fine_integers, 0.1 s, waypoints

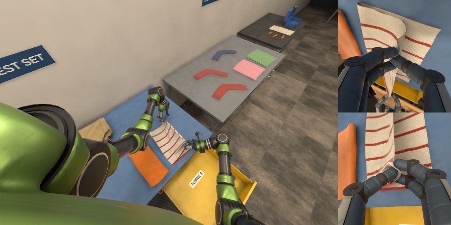R 434 26 892, 8 71 -70, 79 -47 -39, 0, tips 0 -3 141, 12 8 145, -12 3 143. L 558 235 892, -52 -17 -84, 79 -47 -39, 0, tips 0 3 142, 12 -5 144, -12 -3 144. Base. Head 20 55. Camera 102 25 1715, 54 20 -82, 34 -94 0
43448,2595,89204,-21822,-10391,-5268,0,0,-327,14067,1151,783,14544,-1151,334,14345,55809,23479,89202,-24462,-15326,8326,0,0,317,14170,1152,-458,14399,-1151,-300,14383,0,0,0,3490,9590

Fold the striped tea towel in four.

44398,2054,87453,-21769,-10198,-5216,0,0,1609,12840,1152,-1153,13544,-1151,-1277,13539,56757,22921,87490,-24493,-15333,8290,0,0,-1782,12777,1152,1274,13469,-1151,1303,13502,-21,3,-2,3433,9637
